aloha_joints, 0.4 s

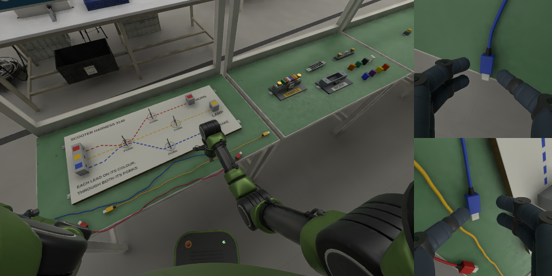R joints -22 15 81 3 -111 19, 557 -40 65, 42 1 -91, 90 8 42, 31, tips 0 -25 145, 12 24 147, -12 24 147. L joints 72 23 69 -17 -111 -40, 235 724 66, 19 18 -96, -80 -54 -26, 31, tips 0 24 145, 12 -24 147, -12 -24 147. Torso joints 816. Base. Camera 103 -1 901, 54 -3 -84, -5 -100 0
[1.250, 0.408, 1.212, -0.301, -1.939, -0.696, 0.25, 0.000, 0.024, 0.145, 0.012, -0.024, 0.147, -0.012, -0.024, 0.147, -0.392, 0.269, 1.407, 0.057, -1.930, 0.332, 0.25, 0.000, -0.025, 0.145, 0.012, 0.024, 0.147, -0.012, 0.024, 0.147, 0.816, 0.000, 0.000, 0.000]

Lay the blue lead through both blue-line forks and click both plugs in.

[1.238, 0.443, 1.117, -0.313, -1.918, -0.676, 0.25, 0.000, 0.025, 0.145, 0.012, -0.024, 0.146, -0.012, -0.024, 0.146, -0.382, 0.328, 1.290, 0.079, -1.942, 0.333, 0.25, 0.000, -0.025, 0.145, 0.012, 0.023, 0.146, -0.012, 0.023, 0.146, 0.816, 0.000, 0.000, 0.000]
